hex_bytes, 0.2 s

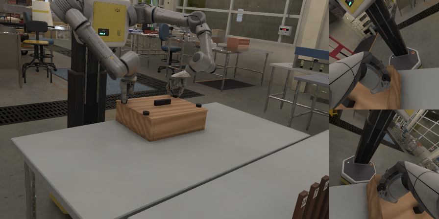R -151 405 1391, -1 100 3, -3 -3 100, 20, tips 16 32 134, 27 68 135, 8 68 135, -11 46 60. L 101 404 1596, -3 100 1, 95 3 -30, 20, tips 16 -32 134, 26 -67 135, 8 -70 136, -11 -46 60. Base. Camera 529, 3 30 95, 99 -10 0

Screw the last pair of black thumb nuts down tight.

800800800800800800CD77FF7E380180281A80080181C801800800800800800800800800800CD97FF81D8018037E58018007E5802800800800800800800
